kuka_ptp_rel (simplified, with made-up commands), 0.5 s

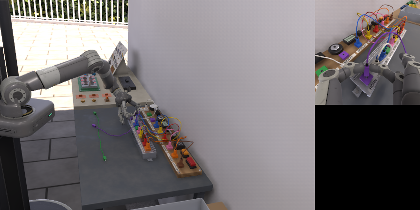R joints -43 71 42 77 121 -113 87, 507 495 80, 74 -38 -56, -46 -89 0, 10, tips 0 -19 158, 30 96 176, 0 14 160, -30 98 175. Torso joints 773. Base. Camera 910 -1108 863, -15 91 -39, 98 19 6

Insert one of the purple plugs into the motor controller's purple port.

PTP_REL {A1 -1.44, A2 0.10, A3 -0.35, A4 -0.46, A5 1.20, A6 -0.54, A7 0.78}
GRIP(0.0)
SET_index({index_x 0.0, index_y 5.2, index_z -2.7})
SET_middle({middle_x 0.0, middle_y 1.1, middle_z 0.5})
SET_ring({ring_x 0.0, ring_y 5.1, ring_z -2.9})
